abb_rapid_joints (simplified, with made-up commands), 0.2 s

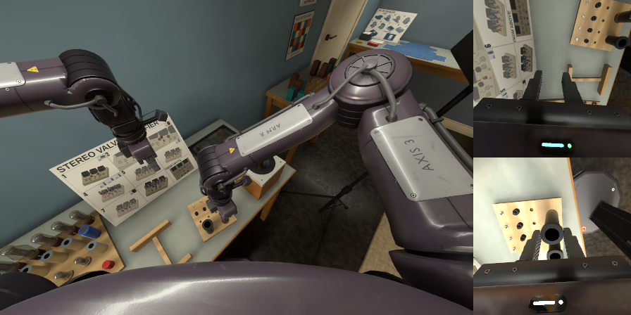R joints 106 -2 -117 109 -59 6 76, 326 48 947, 0 0 -100, -84 -54 1, 37. L joints 133 55 -129 117 -78 20 93, 428 270 1093, 0 -1 -100, -79 -61 1, 32. Torso joints 804. Base. Head 0 52. Camera 131 3 1508, 61 0 -79, 0 -100 0
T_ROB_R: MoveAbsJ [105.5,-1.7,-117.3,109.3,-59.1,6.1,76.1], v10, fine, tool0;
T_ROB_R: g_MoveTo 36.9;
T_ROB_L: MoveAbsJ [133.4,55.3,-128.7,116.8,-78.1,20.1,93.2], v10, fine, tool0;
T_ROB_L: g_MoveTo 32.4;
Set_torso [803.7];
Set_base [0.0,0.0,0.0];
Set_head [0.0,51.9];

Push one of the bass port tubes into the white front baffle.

T_ROB_R: MoveAbsJ [110.2,0.7,-112.3,112.0,-62.4,11.0,77.2], v300, fine, tool0;
T_ROB_R: g_MoveTo 0.0;
T_ROB_L: MoveAbsJ [133.4,55.3,-128.7,116.8,-78.2,20.1,93.2], v10, fine, tool0;
Set_base [0.1,-0.1,0.0];
Set_head [-0.2,51.8];
